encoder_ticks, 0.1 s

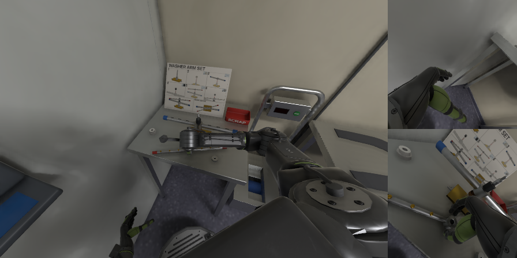R joints 52 39 -71 115 24 -100 93, 462 -178 869, -1 -1 -100, 87 -49 -1, 44, tips 15 17 124, 24 76 125, 6 76 125, -10 40 65, -22 39 59. L joints -32 12 -12 97 6 -1 83, 321 131 685, 51 -76 -41, -75 -62 23, 96, tips 15 12 123, 21 -106 124, 4 -106 125, -13 -107 122, -28 -104 102. Torso joints 444. Base. Head -24 45. Camera 94 -34 1415, 64 -29 -71, -41 -91 0
2635,2495,1240,3356,2325,907,3110,44,15,17,124,24,76,125,6,76,125,-10,40,65,-22,39,59,1688,2183,1908,3146,2119,2039,2996,96,15,12,123,21,-106,124,4,-106,125,-13,-107,122,-28,-104,102,444,0,0,2048,1770,2564

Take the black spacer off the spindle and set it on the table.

2646,2506,1260,3379,2342,890,3107,44,15,17,124,24,76,125,6,77,125,-10,40,66,-21,39,59,1687,2183,1908,3146,2119,2039,2996,96,15,12,123,21,-106,124,4,-106,125,-13,-107,122,-28,-104,102,444,0,0,2048,1771,2564
